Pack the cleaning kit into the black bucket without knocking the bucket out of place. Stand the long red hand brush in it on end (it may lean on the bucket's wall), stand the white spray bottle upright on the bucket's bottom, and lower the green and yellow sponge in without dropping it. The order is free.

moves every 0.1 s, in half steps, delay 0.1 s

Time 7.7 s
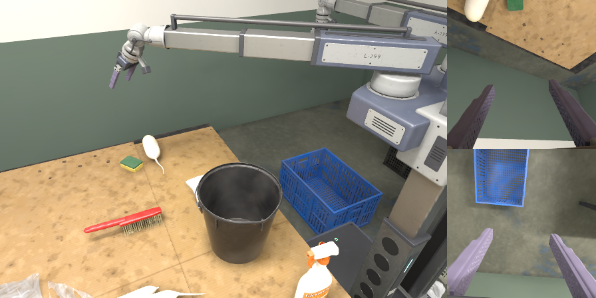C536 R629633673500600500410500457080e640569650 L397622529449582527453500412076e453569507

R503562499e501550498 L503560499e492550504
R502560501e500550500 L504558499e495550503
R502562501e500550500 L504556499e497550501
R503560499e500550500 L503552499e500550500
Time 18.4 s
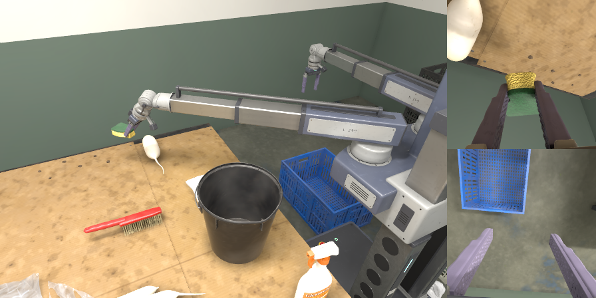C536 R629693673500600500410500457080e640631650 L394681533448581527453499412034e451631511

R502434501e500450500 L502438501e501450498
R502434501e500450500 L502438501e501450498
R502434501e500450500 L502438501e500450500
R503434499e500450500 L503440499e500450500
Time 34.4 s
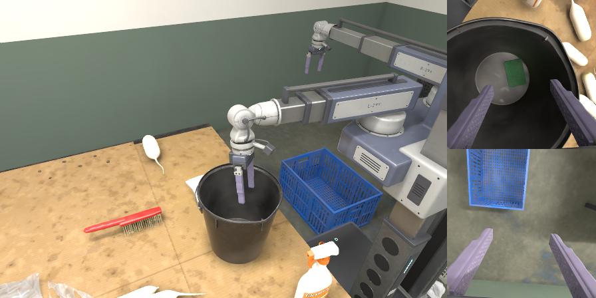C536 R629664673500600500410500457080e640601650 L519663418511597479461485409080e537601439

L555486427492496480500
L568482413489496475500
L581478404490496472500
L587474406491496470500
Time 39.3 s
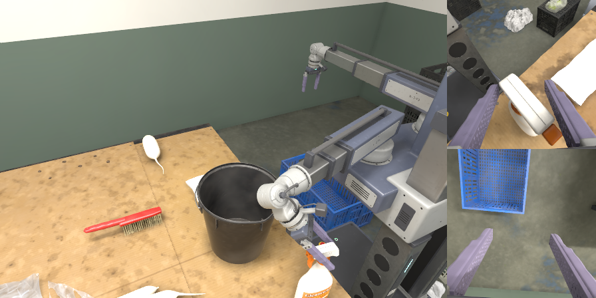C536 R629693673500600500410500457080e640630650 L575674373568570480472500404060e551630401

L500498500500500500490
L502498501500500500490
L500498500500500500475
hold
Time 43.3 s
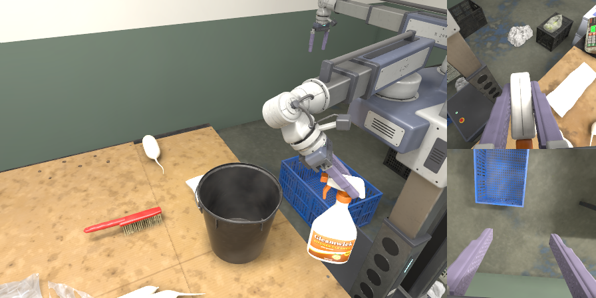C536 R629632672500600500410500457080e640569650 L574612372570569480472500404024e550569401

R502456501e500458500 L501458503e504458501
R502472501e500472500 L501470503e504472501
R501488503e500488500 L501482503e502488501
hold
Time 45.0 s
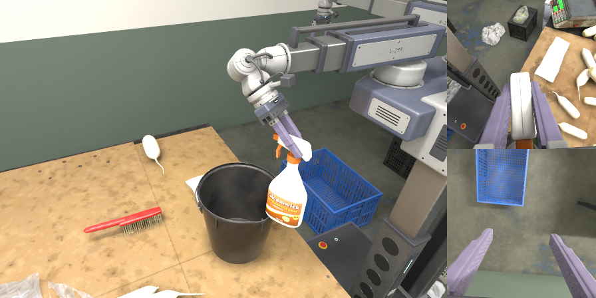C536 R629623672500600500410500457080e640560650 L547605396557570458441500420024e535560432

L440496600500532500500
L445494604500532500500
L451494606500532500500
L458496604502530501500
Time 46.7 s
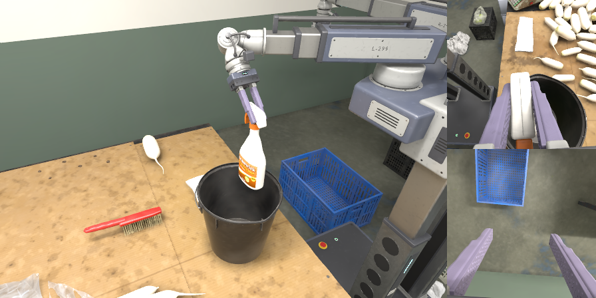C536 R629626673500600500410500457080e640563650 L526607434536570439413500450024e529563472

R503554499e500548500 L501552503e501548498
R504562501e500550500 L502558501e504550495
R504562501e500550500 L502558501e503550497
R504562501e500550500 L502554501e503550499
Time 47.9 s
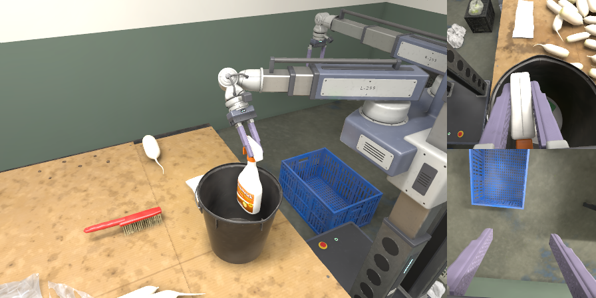C536 R629655673500600500410500457080e640592650 L526637434535571439413500450024e530592471

R502562501e500550500 L502552501e502550501
R502560501e500550500 L502552501e500550500
R502562501e500550500 L501554503e500550500
R504560501e500550500 L503552503498500499500e502550501
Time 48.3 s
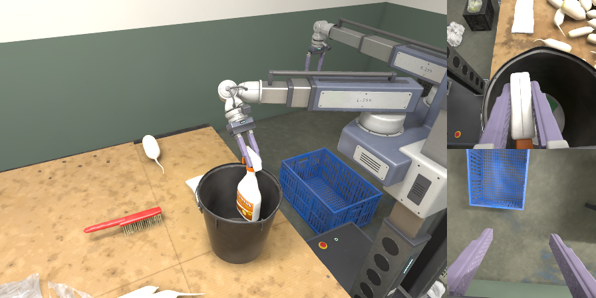C536 R629665673500600500410500457080e640602650 L526647434535571439413500450024e530602471

R504562501e500550500 L502552501e500550500
R504560499e500550500 L502550501e500550500
R503560499e500548500 L502552501e500548500
R502560501e500550500 L501552503e500550500
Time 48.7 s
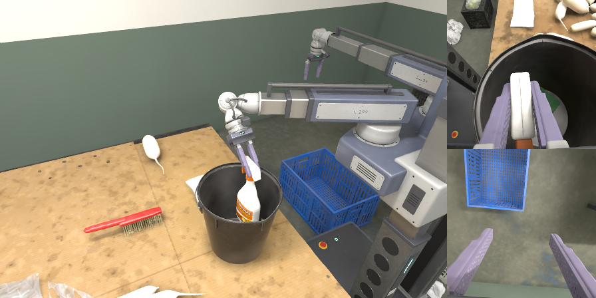C536 R629675673500600500410500457080e640612650 L526657434535571439413500450024e530612471

R502562501e500550500 L501554503e500550500
R502560501e500550500 L502550501e500550500
R502554501e500550500 L502544501e499550504
R502544501e500546500 L502534501e496546505
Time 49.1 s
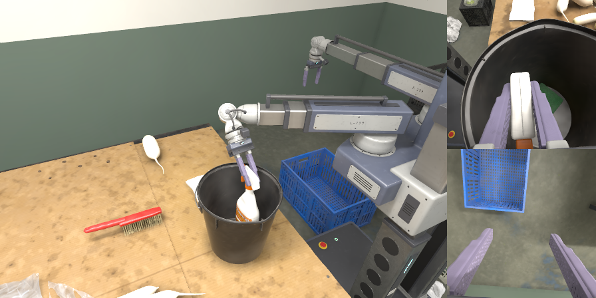C536 R629685673500600500410500457080e640622650 L526668434535572440413500450024e530622471

R502532501e500534500 L501524503e496534505
R502516501e500518500 L502512501e500518500
hold
hold
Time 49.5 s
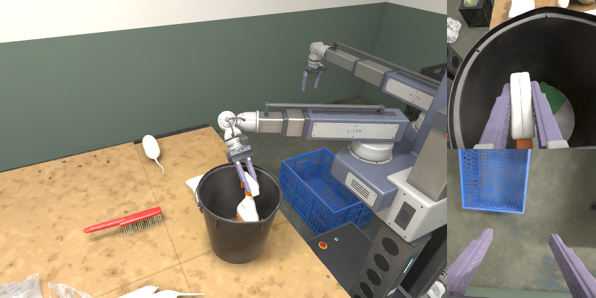C536 R629692673500600500410500457080e640629650 L526673434536570438413500450024e529629472

hold
L501494503500500500500
hold
L502494501
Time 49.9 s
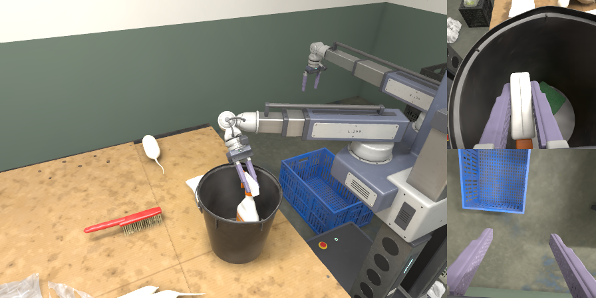C536 R629692673500600500410500457080e640629650 L526673434536570438413500450024e529629472

hold
R503498499
L502500501502500501531
hold
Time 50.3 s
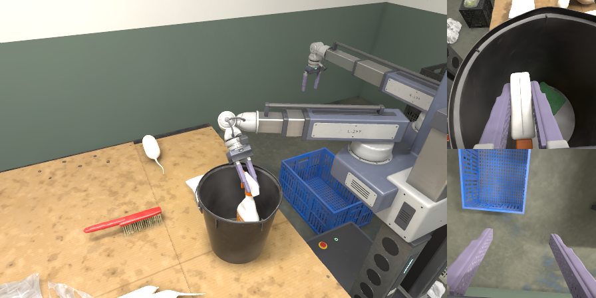C536 R629692673500600500410500457080e640629650 L526673434536570438413500450024e529629472

hold
hold
L500498500
hold
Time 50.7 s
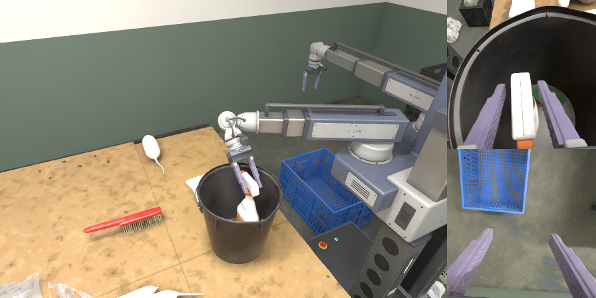C536 R629692673500600500410500457080e640629650 L526674434536570439413500450049e529629472

hold
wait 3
R500494500 L502494501
R500484500e500484500 L502482501e502484501
R502466501e500468500 L502464501e501468503
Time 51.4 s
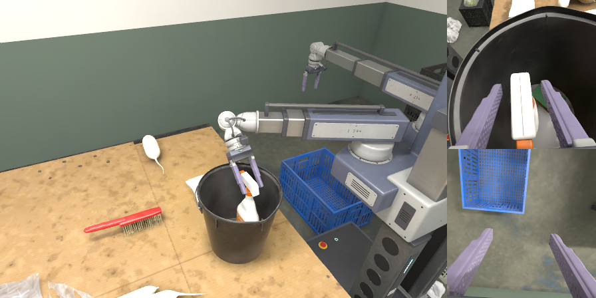C536 R629692673500600500410500457080e640629650 L526673434536570439413500450055e529629472

R502448501e500456500 L500448500e499456504
R502436501e500450500 L501436498e496450505
R500436500e500450500 L503434499e498450506
R500436500e500450500 L502438501e499450504
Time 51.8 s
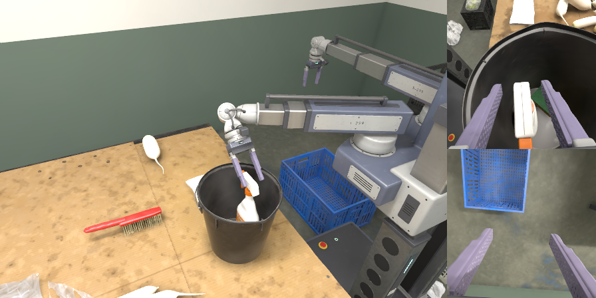C536 R629683673500600500410500457080e640622650 L526664434536569438413500450055e529622472

R502436501e500450500 L502440501e499450502
R502440501e500452500 L502446501503500503500e500452500
R502450501e500452500 L502456501e504452495
L502474501
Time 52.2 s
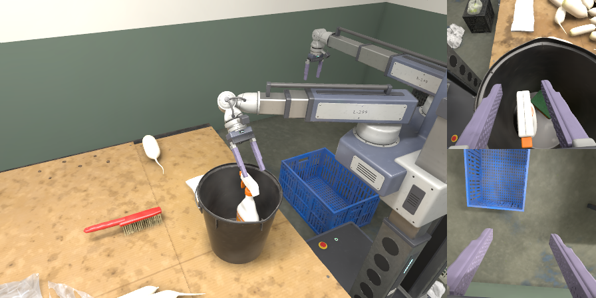C536 R629673673500600500410500457080e640611650 L526654434536569438413500450055e529611472

hold
hold
L500498500
hold
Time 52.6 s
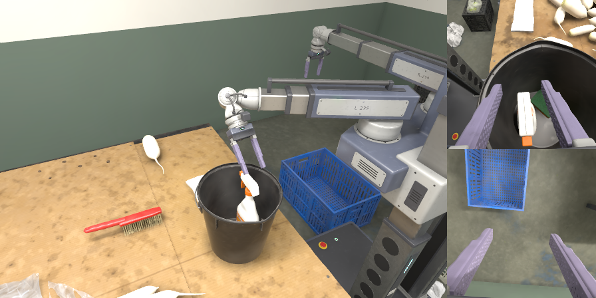C536 R629671673500600500410500457080e640608650 L526652434535570438413500450055e529608472

hold
L490498499498496508521
L478500497493494515500
L461500496489490526500
L453502495488486532500
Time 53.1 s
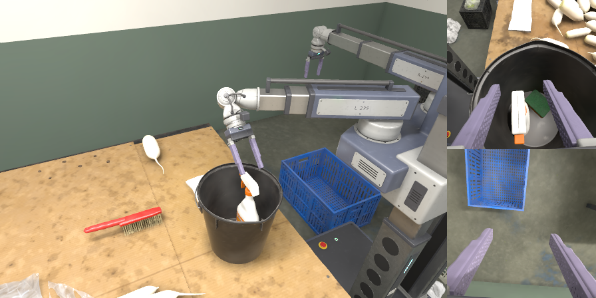C536 R629671673500600500410500457080e640608650 L523652434533570437415493448065e528608472

L447502495488484536500
L445500495488486536500
L444498497490486537500
L444498497490486537500
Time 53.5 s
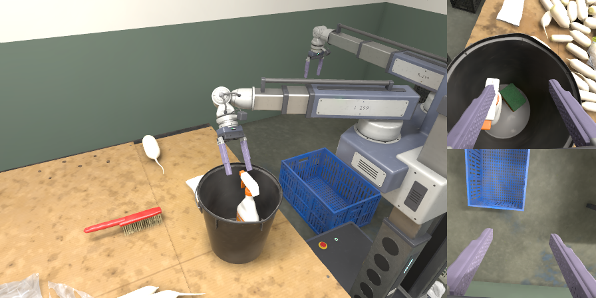C536 R629671673500600500410500457080e640608650 L513653432523571434425470441076e524608473

L446498499492484537500
L446498499491484539500
L445496501494486538500
L445496501494486538500
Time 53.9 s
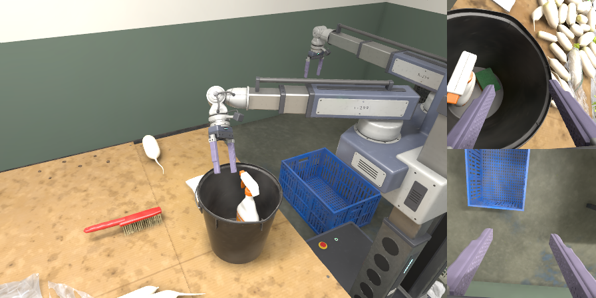C536 R629671673500600500410500457080e640608650 L502653432512571431442449437076e520608474

L442494502496486539500
L442494502498486539500
L444494503498486539500
L444492505498486537500
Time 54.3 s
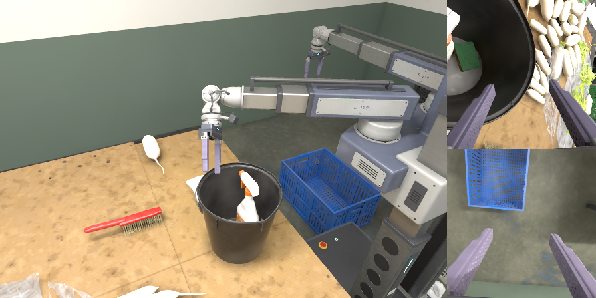C536 R629671673500600500410500457080e640608650 L490652432500571429463434434076e516608475

L444492505500486538500
L443490507502486539500
L445490507502488540500
L445488507504488539500
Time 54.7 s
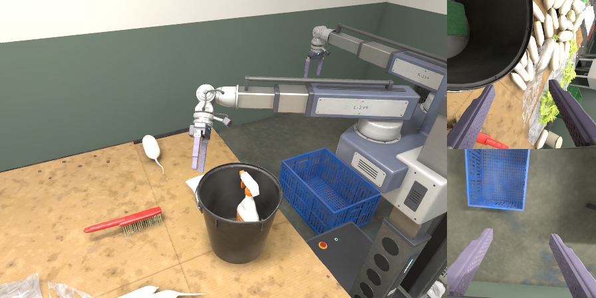C536 R629671673500600500410500457080e640608650 L479651433489569428488428432076e512608476

L443488509504488539500
L443488509506486540500
L444488511507488538500
L446486512509488539500
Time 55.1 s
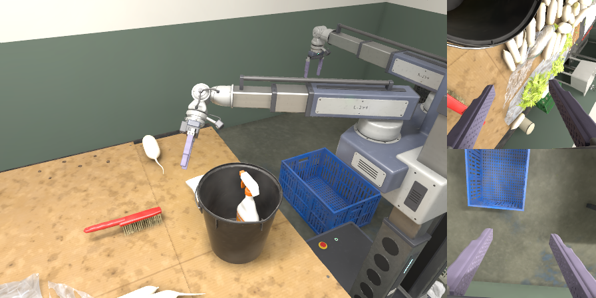C536 R629671673500600500410500457080e640608650 L468650435477566429513429430076e508608477

L445486514509490539500
L445484514510490539500
L444484516511490537500
L444484516513490538500
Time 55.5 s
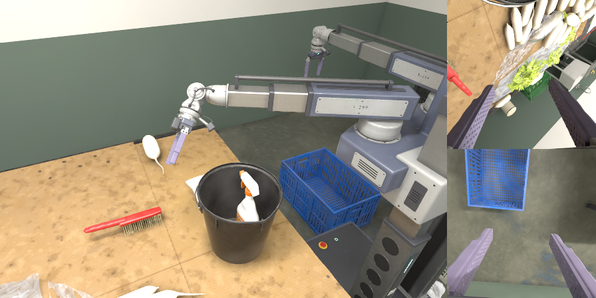C536 R629671673500600500410500457080e640608650 L457648437466563430535440429076e504608478

L446484518513490538500
L446482518515490538500
L447482521515490537500
L447482521515492537500
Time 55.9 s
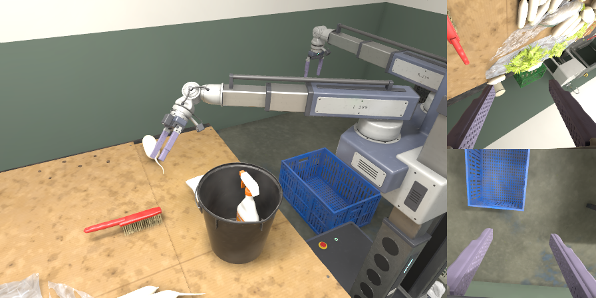C536 R629671673500600500410500457080e640608650 L446645440455559433554457427076e500608480

L449482521518492535500
L449480521518494535500
L448480523520494536500
L450480524521494534500
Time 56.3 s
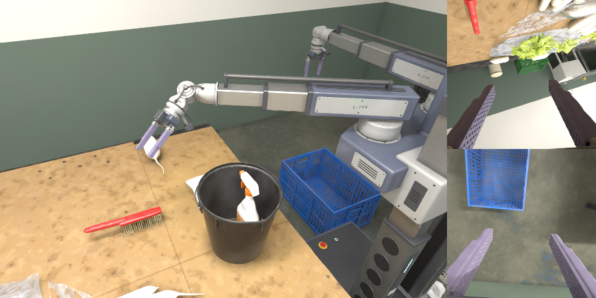C536 R629671673500600500410500457080e640608650 L435642444445554436565480427076e495608481

L460482521518494529500
L472486514512496521500
L487490508
hold
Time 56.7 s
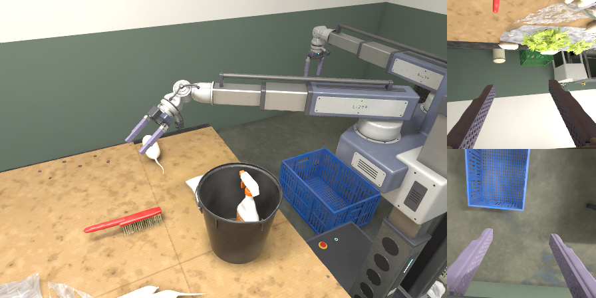C536 R629671673500600500410500457080e640608650 L428640448438550440570499428076e492608483

hold
R503498499
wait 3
L503496499
hold
hold
R502500501 L503498499
R502506501 L503504499
R502516501e500518500 L503516499e503518499
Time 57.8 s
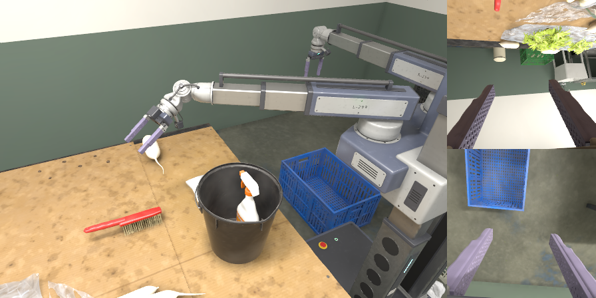C536 R629671673500600500410500457080e640608650 L427639448438550440570500428076e492608483

R502528501e500530500 L502526501e503530499
R502538501e500540500 L502536501e503540499
R500548500e500546500 L502546501e501546498
R501556498e500550500 L502554501e499550497
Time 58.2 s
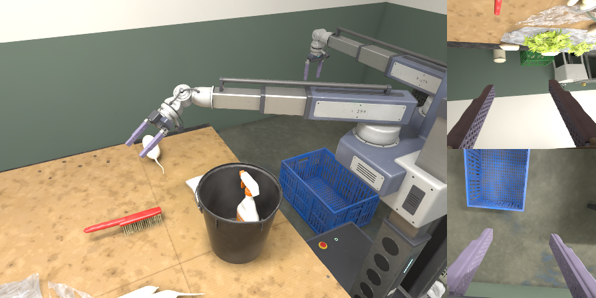C536 R629675673500600500410500457080e640613650 L427644448438550440570500428076e492613483

R501562498e500550500 L502560501e497550495
R502560501e500550500 L503558499e499550497
R502562501e500550500 L503556499e499550497
R502562501e500550500 L502552501e501550498
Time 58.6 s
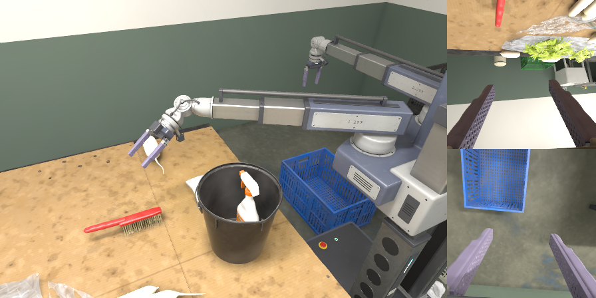C536 R629685673500600500410500457080e640623650 L427655448438551440569500428076e491623482

R503560499e500550500 L502550501e502550501
R502564501e500550500 L502554501e501550498
R502562501e500550500 L502554501e501550498
R502562501e500550500 L502554501e501550498
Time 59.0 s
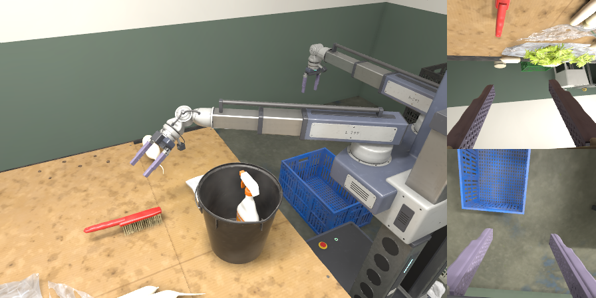C536 R629695673500600500410500457080e640633650 L428665448438551440569500428076e491633482

R502562501e500550500 L502552501e501550498
R502562501e500548500 L503552499e501548498
R502562501e500550500 L503552499e503550499
R503560499e500550500 L503550499e503550499
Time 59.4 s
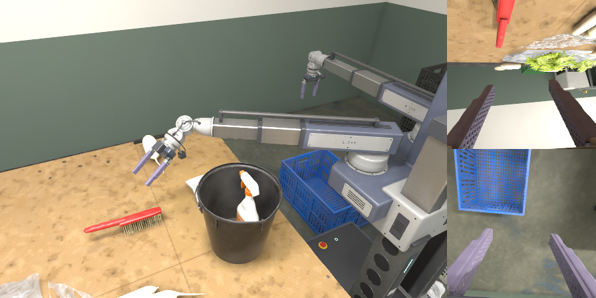C536 R629705673500600500410500457080e640643650 L428675448439552440569500428076e491643482

R503562499e500550500 L502552501e500550500
R501562498e500550500 L502552501e500550500
R500562500e500550500 L502552501e500550500
R500562500e500548500 L502552501e501548498
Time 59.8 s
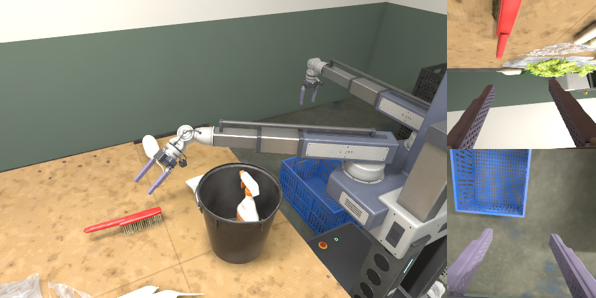C536 R629716673500600500410500457080e640653650 L428685448438551440569500428076e491653482

R502560501e500550500 L502552501e501550498
R502560501e500550500 L502552501e501550498
R502558501e500550500 L502550501e501550498
R502552501e500550500 L502542501e502550501
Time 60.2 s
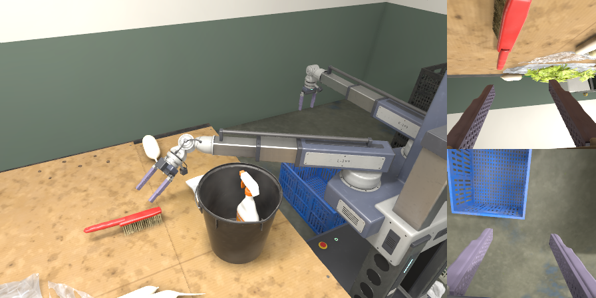C536 R629725673500600500410500457080e640663650 L428695448438551440569500428076e491663482

R502542501e500544500 L502532501e504544501
R502526501e500528500 L502520501e502528501
Re500510500 L501508498e501510498
R501500498 Le501502498
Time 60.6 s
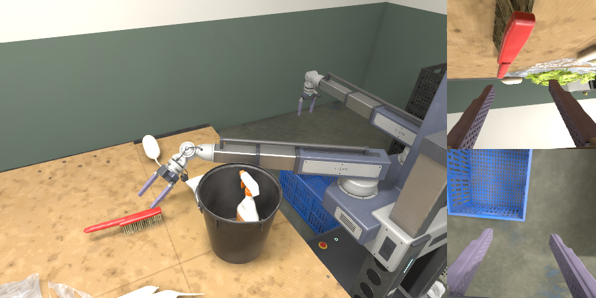C536 R629734673500600500410500457080e640671650 L428703448438550440570500428076e492671483

hold
L502496501
R502498501
hold
R502500501 L502500501
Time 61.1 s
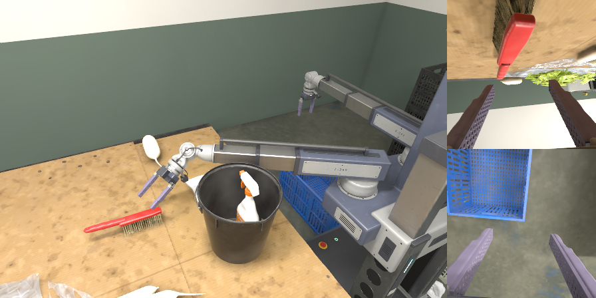C536 R629734673500600500410500457080e640671650 L428703448438550440570500428076e492671483

R502512501e500514500 L502510501e501514498
R502530501e500530500 L502528501e501530498
R502548501e500544500 L502546501e501544498
R500558500e500550500 L500558500e499550497
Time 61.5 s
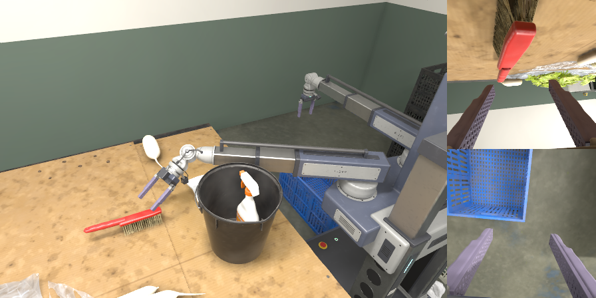C536 R629738673500600500410500457080e640674650 L428707448438550440569500428076e492674483

R500564500e500550500 L501560498e497550495
R500562500e500550500 L503558499499500502500e499550496
R502558501e500550500 L502550501e503550499
R503548499e500550500 L502538501e504550501
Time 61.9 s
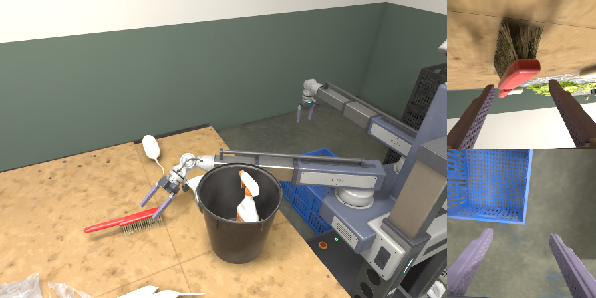C536 R629748673500600500410500457080e640684650 L428718448438552440569500428076e491684482

R503530499 L502520501e503530503
hold
hold
hold
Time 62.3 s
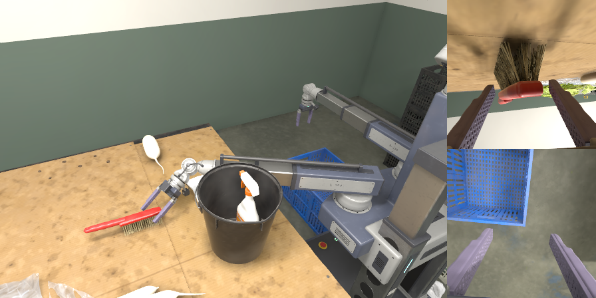C536 R629753673500600500410500457080e640691650 L428722448438550440569500428076e492691483

hold
R500498500 L500498500500500500460
L500498500500500500460
L500498500500500500460
hold
R502498501 L503496499500500500460
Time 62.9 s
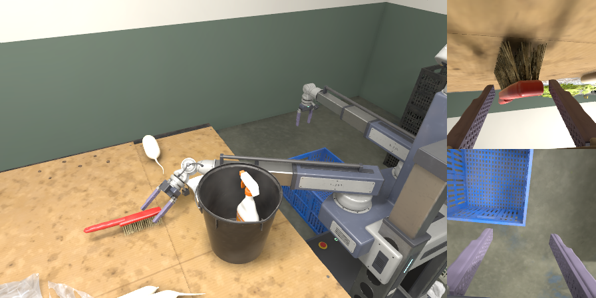C536 R629753673500600500410500457080e640690650 L428722448438550440569500428073e492690483

L503496499500500500460
L502496501500500500465
hold
hold
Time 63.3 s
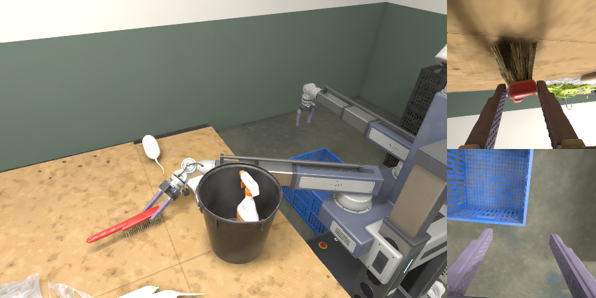C536 R629753673500600500410500457080e640690650 L428722448438550440569500428038e492690483

hold
hold
hold
L503496499
R500492500 L503492499
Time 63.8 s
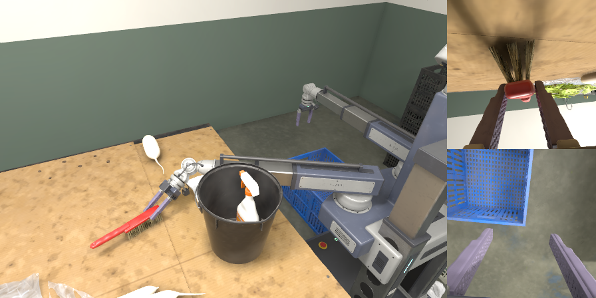C536 R629753673500600500410500457080e640690650 L428722448438550440569500428037e492690483

R500486500e500488500 L503484499e501488498
R502476501e500478500 L502474501e500478500
R503470499e500472500 L502466501e500472500
R503464499e500464500 L502458501e502464501
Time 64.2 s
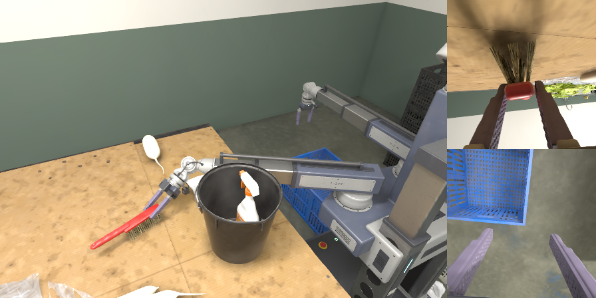C536 R629750673500600500410500457080e640688650 L428719448438550440569500428036e492688483

R502458501e500460500 L502452501499500502500e502460501
R502450501e500454500 L502444501e502454501
R502442501e500450500 L502438501e504450501
R502436501e500450500 L503432499e503450503
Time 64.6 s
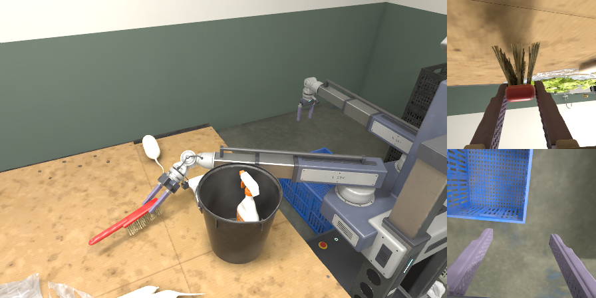C536 R629742673500600500410500457080e640681650 L428711448438550440569500428036e492681483

R502436501e500450500 L503434499e503450503
R502436501e500450500 L502436501e501450503
R503436499e500450500 L502438501e501450503
R501434498e500450500 L502438501e501450503
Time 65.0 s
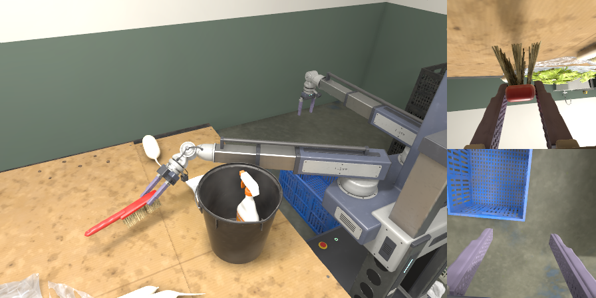C536 R629732673500600500410500457080e640671650 L428700448437549439569500428036e492671483

R500436500e500450500 L502438501e502450501
R500436500e500450500 L502440501e500450500
R502436501e500450500 L502440501e500450500
R502436501e500450500 L503440499e500450500
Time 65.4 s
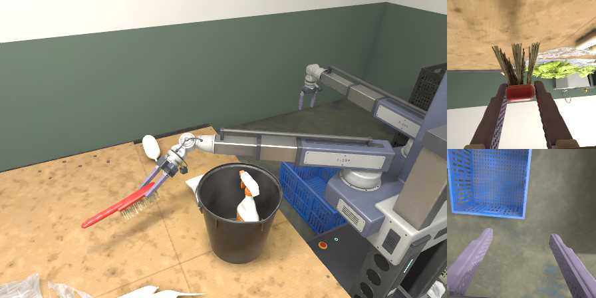C536 R629722673500600500410500457080e640661650 L428690448437549439569500428036e492661483

R502436501e500450500 L503440499e500450500
R502436501e500450500 L503440499e502450501
R503434499e500450500 L502438501e501450503
R503434499e500450500 L502436501e501450503
